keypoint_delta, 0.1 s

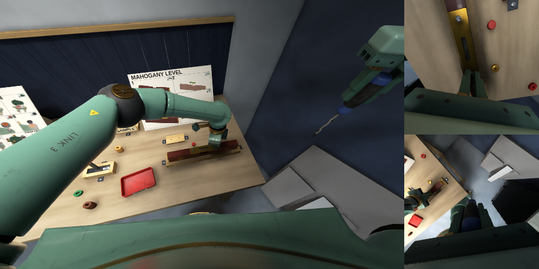R 353 196 248, 2 100 0, 97 -2 -24, 29. L 60 543 330, 1 100 0, 22 0 98, 8. Base. Head -4 54. Camera 628, 0 81 58, 100 0 0

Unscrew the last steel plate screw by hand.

R500500500528499493471500507 L500500501498500492501500507 B500500500 E500500
